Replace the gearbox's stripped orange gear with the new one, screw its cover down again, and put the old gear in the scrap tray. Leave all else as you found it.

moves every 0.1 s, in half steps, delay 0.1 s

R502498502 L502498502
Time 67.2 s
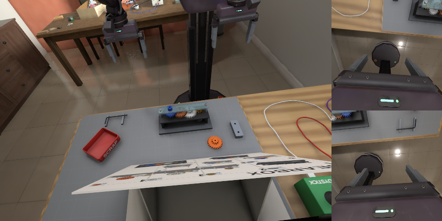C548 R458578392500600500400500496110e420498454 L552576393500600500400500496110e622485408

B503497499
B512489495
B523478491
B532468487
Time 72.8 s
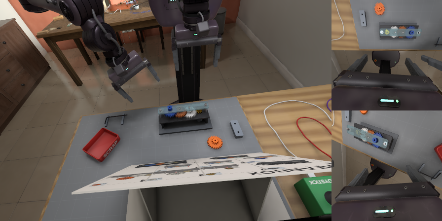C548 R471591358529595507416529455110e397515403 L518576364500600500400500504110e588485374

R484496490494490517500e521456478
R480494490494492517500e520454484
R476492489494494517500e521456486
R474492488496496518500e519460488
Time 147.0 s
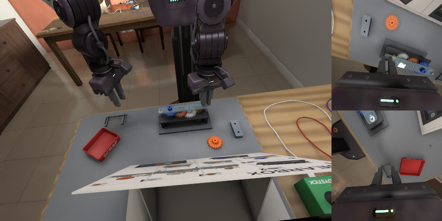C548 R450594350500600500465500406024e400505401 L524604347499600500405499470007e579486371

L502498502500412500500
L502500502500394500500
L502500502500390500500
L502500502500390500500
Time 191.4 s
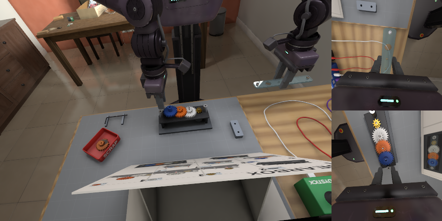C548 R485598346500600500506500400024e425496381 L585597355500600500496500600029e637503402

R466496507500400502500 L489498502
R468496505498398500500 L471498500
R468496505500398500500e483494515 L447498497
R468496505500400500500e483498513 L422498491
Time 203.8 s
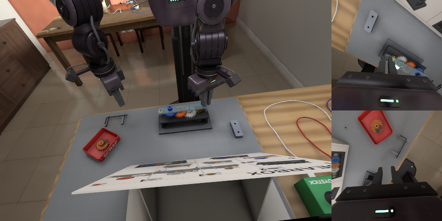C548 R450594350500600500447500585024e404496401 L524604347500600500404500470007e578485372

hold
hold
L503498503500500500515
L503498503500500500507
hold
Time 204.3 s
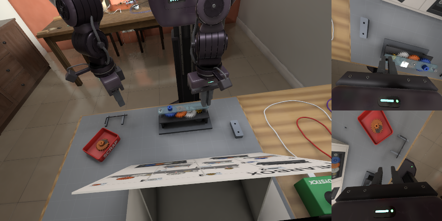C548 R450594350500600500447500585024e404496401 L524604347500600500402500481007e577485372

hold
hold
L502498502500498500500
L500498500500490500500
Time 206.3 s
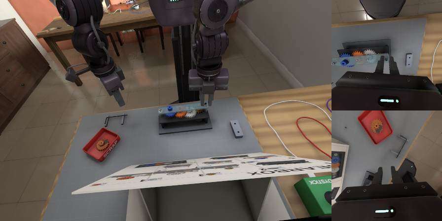C548 R450594350500600500447500585024e404496401 L524604346500600500600500507014e590506366

L501498504500392498500e494504499
L502500502500392500500e496502499
L502500502500392500500e496500499
L503498503500392500500e498498500
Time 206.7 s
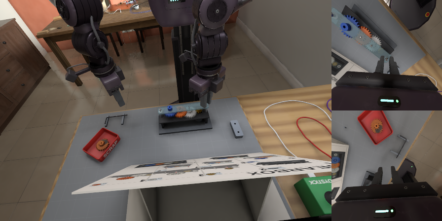C548 R450594350500600500447500585024e404496401 L524604347500600500563500578014e590506366

L502498502500392500500
L502498500500392500500e496500499
L503500503500392500500e496500499
L502498502500392500500e498500500
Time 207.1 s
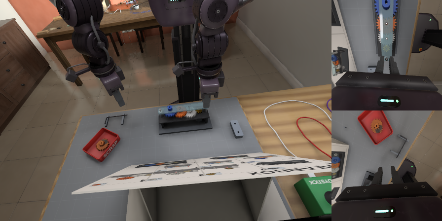C548 R450594350500600500447500585024e404496401 L524604347500600500486500599014e590507366

L502500502500390500500e496502499
L502498500500392500500e496504499
L502498502500392500500e496500499
L503498503500398500500
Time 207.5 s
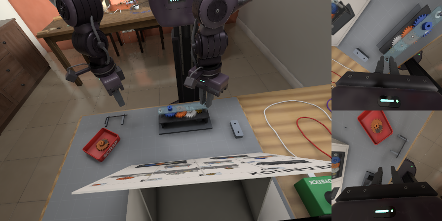C548 R450594350500600500447500585024e404496401 L524604347500600500418500557014e590507366

L502498502500438500500
L502500502500478500500
hold
hold
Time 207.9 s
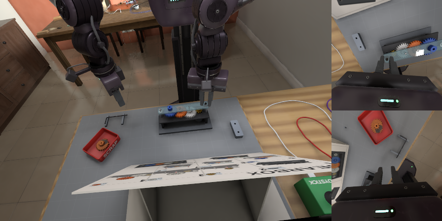C548 R450594350500600500447500585024e404496401 L524604347500600500405500531014e590508366

L503498503500502500486
hold
hold
hold
hold
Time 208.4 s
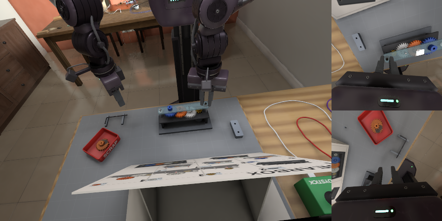C548 R450594350500600500447500585024e404496401 L524603347500600500405500532008e590508366

L502500500
L502500500500506500500e492492500
L502500500500544500500
L502500500500586500500
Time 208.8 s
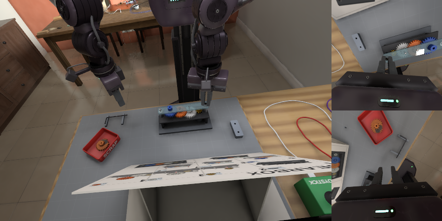C548 R450594350500600500447500585024e404496401 L524603347500600500407500538007e590507366

L502500500500606502500e491478502
L502500500500610502500
L502500502500608500500e483470504
L502500502498608500500
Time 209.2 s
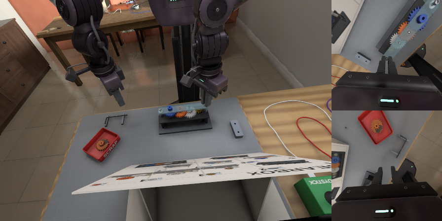C548 R450594350500600500447500585024e404496401 L524604347500600501461499592007e588501367

L502500502500610500500
L502500502500608500500
L502500502500608502500e482472506
L501500504500608502500
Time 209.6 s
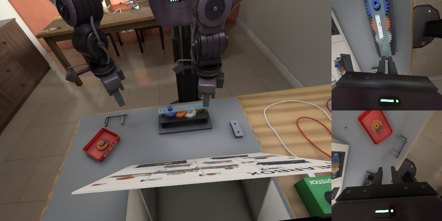C548 R450594350500600500447500585024e404496401 L524604346500600500541500591007e585495368

L501500504500608500500
L501500504500608500500
L501500504500610500500e489490504
L501500504500608502500e498500500
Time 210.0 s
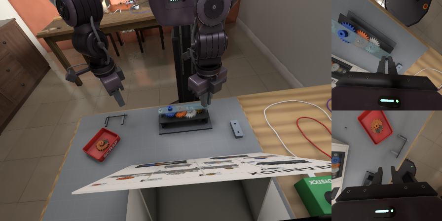C548 R450594350500600500447500585024e404496401 L524604346500600500595500532007e581490370

L503500505500608502500e498500500
L503500505500608500500e496500499
L503498505500608500500e494498501
L503498505500608500500e498506498
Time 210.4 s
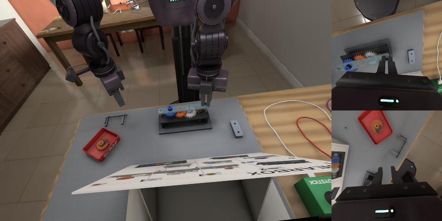C548 R450594350500600500447500585024e404496401 L524604346500600500588500452007e581489370

L503498505500610500500e498506498
L503500503500608500500e498504498
L503500503500608500500e498504498
L505498503500608500500e496502499
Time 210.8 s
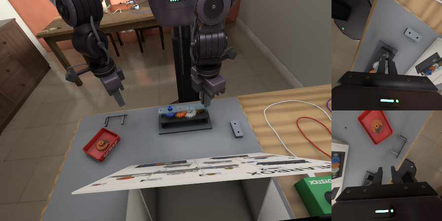C548 R450594350500600500447500585024e404496401 L524604347500600500525500403007e581490370

L505498503500608500500e498506498
L505498503500608500500e497504497
L503498503500608500500e497504497
L503498503500608500500
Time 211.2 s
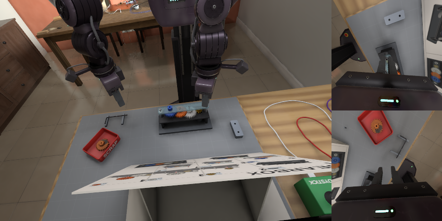C548 R450594350500600500447500585024e404496401 L524604347499600500445500416007e581490370

L504498501500608500500
L504498501498600500500
L504498501498562500500
hold
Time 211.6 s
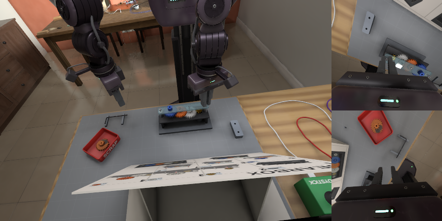C548 R450594350500600500447500585024e404496401 L524604347499600500403499476007e578486372

L504498501500504500500
hold
hold
L504498501500498498515
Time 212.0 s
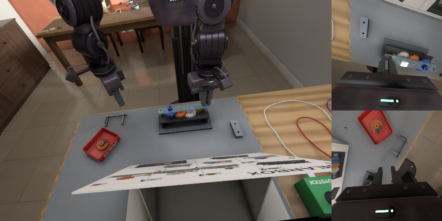C548 R450594350500600500447500585024e404496401 L524604347499600501402499481007e578485372

L504498501500498498507
hold
hold
hold
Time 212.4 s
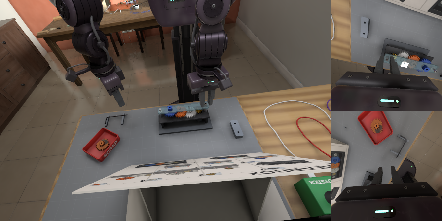C548 R450594350500600500447500585024e404496400 L524604347500600501402500480017e578485372

R502498502
L500500502498492502500
L500500502498454500500
L502498502500414500500
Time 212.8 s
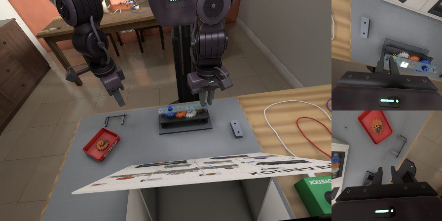C548 R450594350500600500447500585024e404496401 L524604347500600500404500473014e578487371

L503498503500396500500
L503500503500392500500
L502500500500392500500
L502498500500392500500
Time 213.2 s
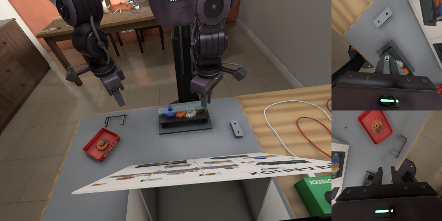C548 R450594350500600500447500585024e404496401 L524604347500600500451500413014e583493369

L502498502500392500500
L501500504500392500500e512526492
L502500502500392500500
L502498502500392500500
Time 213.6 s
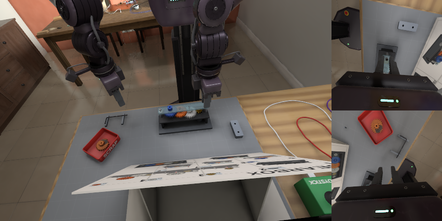C548 R450594350500600500447500585024e404496401 L524604347500600501530501405014e587499367

L503500503500392500500
L503500503500392498500
L502500500500392498500e503526495
L502498502500392500500
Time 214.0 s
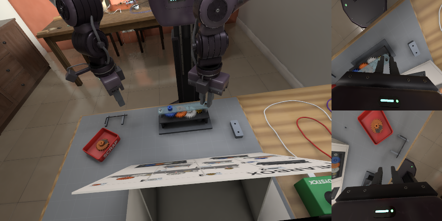C548 R450594350500600500447500585024e404496401 L524604347500600501590500457014e590506366

L502498502498392500500e502510498
L502500502500392500500e496502499
L502500502500392500500e496502499
L502498502500392500500e496500499
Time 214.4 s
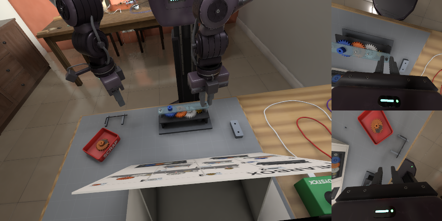C548 R450594350500600500447500585024e404496401 L524604347500600500593500537014e590507366

L502498502500392498500e494498499
L502500502500392500500e496498499
L502500502500390500500e496504499
L503498503500390500500e498500500
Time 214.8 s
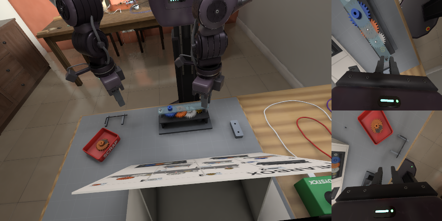C548 R450594350500600500447500585024e404496401 L524604347500600500536500593014e590507366

L502498502500392500500e496502499
L502498502500392500500e496500499
L502500502500392500500e496502499
L502498502500392500500e500506498
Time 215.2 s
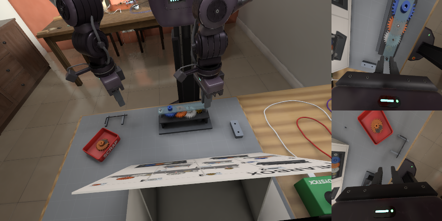C548 R450594350500600500447500585024e404496401 L524604347500600500456500590014e590506366

L502498502500392500500e496500499
L503500503500400500500
L503500503500438500500
L502498500500478500500
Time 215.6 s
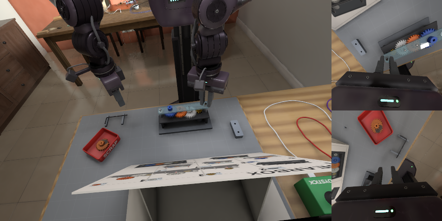C548 R450594350500600500447500585024e404496401 L524604347500600500407500536014e590508366

L502498500500496500500
hold
L502498502500500502486
hold
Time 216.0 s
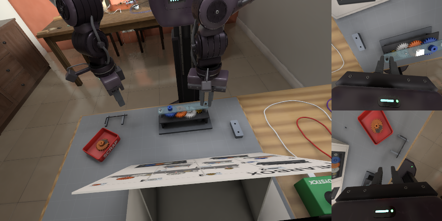C548 R450594350500600500447500585024e404496401 L524604347500600500405500531014e591508366

hold
hold
L502500502500508500500
L502500502500546500500e490486500
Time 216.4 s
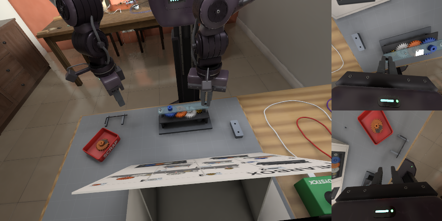C548 R450594350500600500447500585024e404496401 L524604347500600500406500534007e591508366

L502500502500586500500
L502500502500604500500
L502500502500608500500e485474503
L502500502500610500500
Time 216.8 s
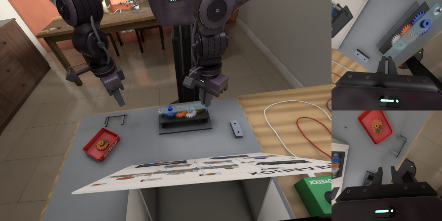C548 R450594350500600500447500585024e404496401 L524604347500600501452499588007e588503366

L502500502500610500500
L502500502500608502500e484472507
L502498502500608502500
L502498502498608500500
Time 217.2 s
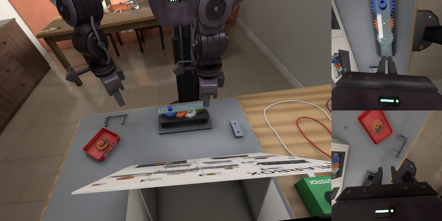C548 R450594350500600500447500585024e404496401 L524604347500600501532499595007e585496368

L501498504498608500500
L501498504500608502500e478472508
L501498504500608502500
L501498504500608500500e489492502
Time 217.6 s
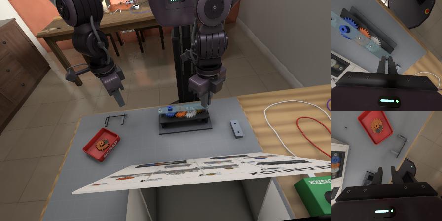C548 R450594350500600500447500585024e404496401 L524604346500600500591500541007e582490370

L501498504500608500500
L503498503500608500500e496500499
L503498503500608500500e500506498
L503498503500608500500e498502500
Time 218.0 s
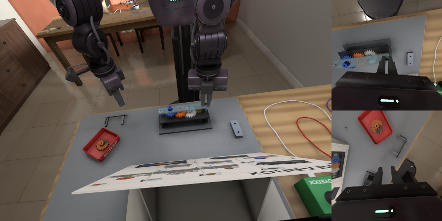C548 R450594350500600500447500585024e404496401 L524604347500600500592500462007e581490370

L503498503500608500500e498504498
L503498503500608500500e498504498
L503498503500608500500e498504498
L503498503500608500500e498504498
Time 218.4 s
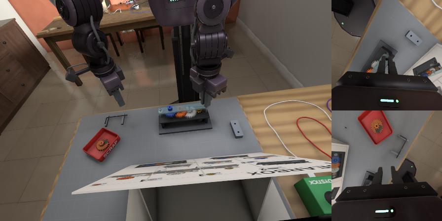C548 R450594350500600500447500585024e404496401 L524604347500600500534500406007e581490370

L503498503500608500500e496502499
L503498503500608500500e498506498
L503498503500608500500e496502499
L503498503500608500500e496502499
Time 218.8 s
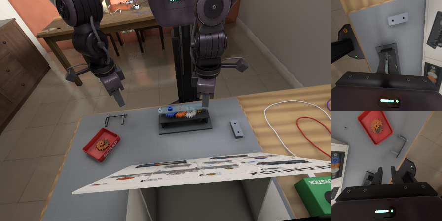C548 R450594350500600500447500585024e404496401 L524604347500600500455500411007e581490370

L503498503500608500500
L504498501500610500500
L504498501500602500500
L504498501500562500500
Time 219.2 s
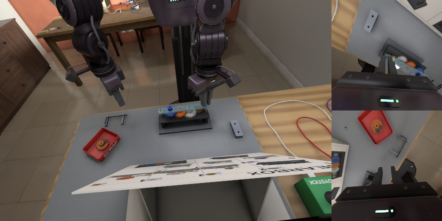C548 R450594350500600500447500585024e404496401 L524604347500600501404500471007e578486371

L504498501498522500500
hold
hold
L502498500500498500515
L502498500500498500507
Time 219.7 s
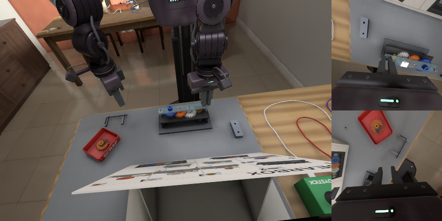C548 R450594350500600500447500585024e404496401 L524604347500600500402500481007e578486372

hold
hold
L502498502500492500500
L502498502500454500500
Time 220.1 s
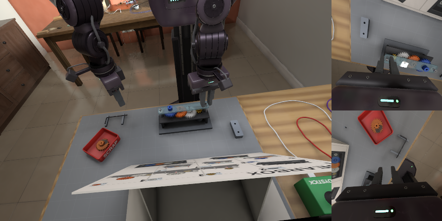C548 R450594350500600500447500585024e404496401 L524604347500600500402500478014e578486372

L502500502500414500500
L503500503500396500500
L502500502500392500500
L502498502500392500500
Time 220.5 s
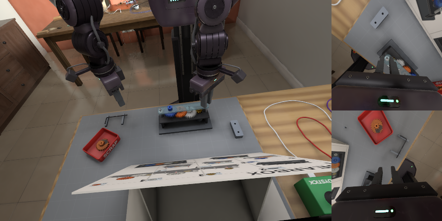C548 R450594350500600500447500585024e404496401 L524604347500600500442500419014e583492369

L502498502500392500500
L502500502500392498500e508524491
L502500502500392498500
L502498502500392500500
